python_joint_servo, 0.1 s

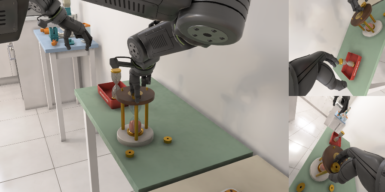R joints 73 57 -109 122 43 -35 31, 405 -130 173, -1 -2 -100, 60 80 -2, 33, tips 13 16 105, 20 61 105, 5 62 105, -9 35 49, -18 34 45. L joints 67 69 -93 133 30 -55 36, 437 207 245, 20 24 -95, -77 64 0, 50, tips 13 -7 105, 20 -71 106, 5 -70 105, -8 -34 56, -18 -32 50. Torso joints 931. Base. Camera -128 -685 533, 65 63 -42, 70 -71 1
right.servo_j([1.271, 0.999, -1.904, 2.121, 0.757, -0.603, 0.544])
right.gripper.move(0.033)
right.move_thumb(0.013, 0.016, 0.105)
right.move_index(0.020, 0.061, 0.105)
right.move_middle(0.005, 0.062, 0.105)
right.move_ring(-0.009, 0.035, 0.049)
right.move_little(-0.018, 0.034, 0.045)
left.servo_j([1.170, 1.204, -1.618, 2.324, 0.521, -0.964, 0.628])
left.gripper.move(0.050)
left.move_thumb(0.013, -0.007, 0.105)
left.move_index(0.020, -0.071, 0.106)
left.move_middle(0.005, -0.070, 0.105)
left.move_ring(-0.008, -0.034, 0.056)
left.move_little(-0.018, -0.032, 0.050)
torso.move(0.931)
base.move(0.000, 0.000, 0.000)

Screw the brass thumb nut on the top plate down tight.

right.servo_j([1.500, 0.919, -2.129, 1.977, 1.552, -0.425, -0.435])
right.gripper.move(0.035)
right.move_thumb(0.013, 0.015, 0.105)
right.move_index(0.020, 0.063, 0.105)
right.move_middle(0.005, 0.063, 0.105)
right.move_ring(-0.009, 0.034, 0.054)
right.move_little(-0.018, 0.034, 0.047)
left.servo_j([1.171, 1.205, -1.617, 2.325, 0.523, -0.965, 0.628])
left.gripper.move(0.051)
left.move_thumb(0.013, -0.008, 0.105)
left.move_index(0.020, -0.070, 0.105)
